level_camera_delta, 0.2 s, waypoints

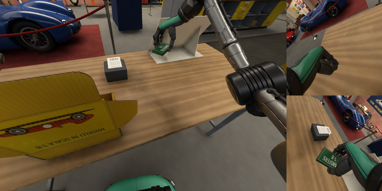R 104 225 515, -2 100 -4, -85 0 53, 52, tips 16 12 125, 21 79 126, 4 79 125, -13 79 122, -27 76 109. L -496 323 243, 2 100 2, 77 0 -64, 0, tips 13 -40 123, 22 -49 125, 4 -51 125, -12 -50 122, -28 -53 109. Base. Head -9 35. Camera 1193, 3 76 65, 100 -4 0

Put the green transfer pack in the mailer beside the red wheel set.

R466507464499486500485t498521497i500488499m500493499r500497499l500500500 L500500500t500496499i501499500m500500500r500499500l500499500 B500500500
